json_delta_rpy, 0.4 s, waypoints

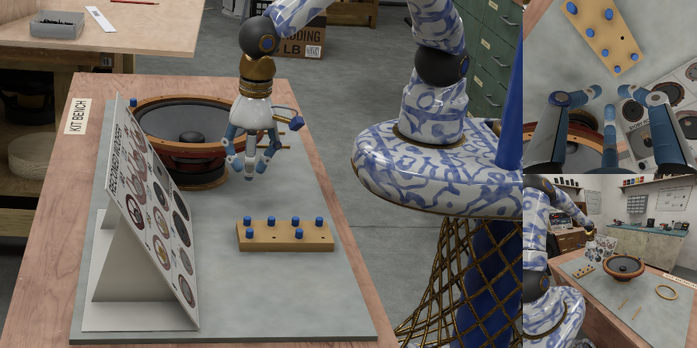R 481 230 140, 1 0 -100, 92 38 1, 29, tips 0 -22 147, 19 11 146, -19 11 146. Base. Camera 660 1609 796, -13 -89 -43, -99 11 7

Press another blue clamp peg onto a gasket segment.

{"arm": {"position": {"x": -84.9, "y": 64.4, "z": -57.0}, "rotation": {"roll": -0.1, "pitch": 0.1, "yaw": -0.5}, "index": {"index_x": 0.1, "index_y": 0.0, "index_z": -0.6}, "middle": {"middle_x": -0.3, "middle_y": 0.1, "middle_z": 0.1}}}
